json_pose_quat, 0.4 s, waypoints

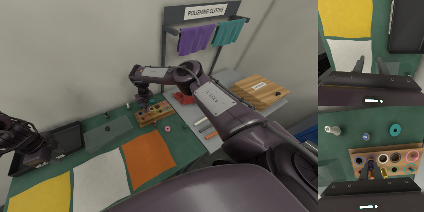R 633 -136 89, 0 0 -100, 10 -99 0, 14. L 434 319 171, 0 0 -100, 100 1 0, 39. Base. Camera 129 -28 677, 60 -25 -75, -38 -92 0
{"right": {"position": [0.633, -0.136, 0.089], "rotation": [0.001, 0.999, 0.052, 0.000], "gripper": 0.014}, "left": {"position": [0.434, 0.319, 0.171], "rotation": [0.000, -0.704, -0.711, 0.001], "gripper": 0.039}, "base": [0.000, 0.000, 0.000]}

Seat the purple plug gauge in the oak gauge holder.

{"right": {"position": [0.633, -0.136, 0.082], "rotation": [0.001, 0.999, 0.051, 0.000], "gripper": 0.000}}
